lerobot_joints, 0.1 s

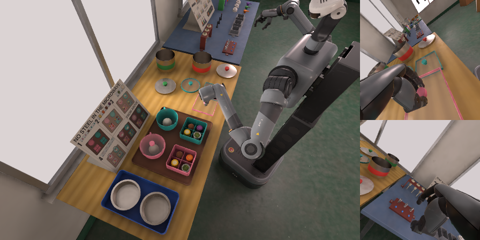R joints -16 52 35 130 75 -72 -8, 469 -419 236, 24 8 -97, 91 34 25, 26, tips 17 17 123, 26 76 125, 6 43 74, -13 41 66. L joints -25 52 8 140 69 -68 -26, 381 273 75, 1 0 -100, -62 78 -1, 19, tips 16 -27 124, 25 -63 125, 6 -62 124, -13 -41 57. Torso joints 627. Base. Camera -39 942 1026, 39 -40 -83, -73 -69 -1
{"right_j1.pos": -15.9, "right_j2.pos": 52.2, "right_j3.pos": 34.6, "right_j4.pos": 129.6, "right_j5.pos": 75.2, "right_j6.pos": -71.8, "right_j7.pos": -7.9, "right_grip.pos": 27, "right_thumb_x.pos": 16.9, "right_thumb_y.pos": 17.3, "right_thumb_z.pos": 123.2, "right_index_x.pos": 26.2, "right_index_y.pos": 76.1, "right_index_z.pos": 125.0, "right_middle_x.pos": 5.6, "right_middle_y.pos": 43.3, "right_middle_z.pos": 74.4, "right_ring_x.pos": -13.1, "right_ring_y.pos": 40.6, "right_ring_z.pos": 66.5, "left_j1.pos": -25.5, "left_j2.pos": 51.9, "left_j3.pos": 7.8, "left_j4.pos": 140.2, "left_j5.pos": 68.6, "left_j6.pos": -68.2, "left_j7.pos": -25.6, "left_grip.pos": 20, "left_thumb_x.pos": 16.4, "left_thumb_y.pos": -27.1, "left_thumb_z.pos": 123.5, "left_index_x.pos": 24.9, "left_index_y.pos": -63.0, "left_index_z.pos": 124.9, "left_middle_x.pos": 5.6, "left_middle_y.pos": -61.6, "left_middle_z.pos": 124.2, "left_ring_x.pos": -13.4, "left_ring_y.pos": -41.3, "left_ring_z.pos": 57.3, "t1.pos": 627.3, "forward.pos": 0.0, "left.pos": 0.0, "turn_left.pos": 0.0}

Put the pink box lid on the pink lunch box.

{"right_j1.pos": -15.9, "right_j2.pos": 52.2, "right_j3.pos": 34.6, "right_j4.pos": 129.7, "right_j5.pos": 75.2, "right_j6.pos": -71.9, "right_j7.pos": -7.9, "right_grip.pos": 27, "right_thumb_x.pos": 17.0, "right_thumb_y.pos": 17.1, "right_thumb_z.pos": 123.2, "right_index_x.pos": 26.1, "right_index_y.pos": 76.2, "right_index_z.pos": 125.0, "right_middle_x.pos": 5.6, "right_middle_y.pos": 43.4, "right_middle_z.pos": 74.2, "right_ring_x.pos": -13.2, "right_ring_y.pos": 40.6, "right_ring_z.pos": 66.6, "left_j1.pos": -26.9, "left_j2.pos": 52.6, "left_j3.pos": 18.1, "left_j4.pos": 142.9, "left_j5.pos": 74.4, "left_j6.pos": -72.8, "left_j7.pos": -22.1, "left_grip.pos": 4, "left_thumb_x.pos": 19.3, "left_thumb_y.pos": -50.6, "left_thumb_z.pos": 116.0, "left_index_x.pos": 23.9, "left_index_y.pos": -49.5, "left_index_z.pos": 120.4, "left_middle_x.pos": 5.6, "left_middle_y.pos": -52.1, "left_middle_z.pos": 120.2, "left_ring_x.pos": -13.3, "left_ring_y.pos": -41.8, "left_ring_z.pos": 56.8, "t1.pos": 627.3, "forward.pos": 0.0, "left.pos": 0.0, "turn_left.pos": 0.0}
